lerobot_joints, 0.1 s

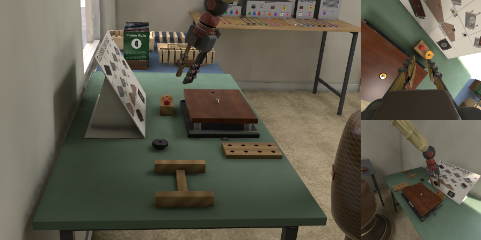R joints 12 22 23 85 0 28 -78, 739 -145 154, 36 -7 -93, 85 -39 36, 33. Torso joints 184. Base. Camera 381 1252 577, 23 -89 -38, -96 -27 4
{"j1.pos": 11.7, "j2.pos": 22.3, "j3.pos": 23.0, "j4.pos": 84.7, "j5.pos": 0.4, "j6.pos": 28.3, "j7.pos": -78.4, "grip.pos": 25, "t1.pos": 183.8, "forward.pos": 0.0, "left.pos": 0.0, "turn_left.pos": 0.0}

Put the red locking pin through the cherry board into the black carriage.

{"j1.pos": 10.8, "j2.pos": 33.0, "j3.pos": 18.4, "j4.pos": 73.6, "j5.pos": 0.0, "j6.pos": 42.7, "j7.pos": -76.6, "grip.pos": 25, "t1.pos": 183.8, "forward.pos": -0.1, "left.pos": 0.0, "turn_left.pos": 0.0}
